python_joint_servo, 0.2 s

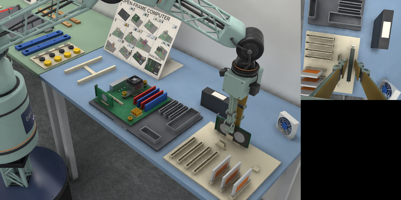R joints 13 56 60 0 64 31, 1008 -231 870, 0 0 -100, 70 71 0, 30. Torso joints 20. Base. Camera 700 -1223 1744, 0 79 -61, 100 1 1
arm.servo_j([0.232, 0.977, 1.048, 0.000, 1.122, 0.546])
arm.gripper.move(0.030)
torso.move(0.020)
base.move(0.000, 0.000, 0.000)

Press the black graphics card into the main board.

arm.servo_j([0.232, 0.976, 1.051, 0.000, 1.118, 0.547])
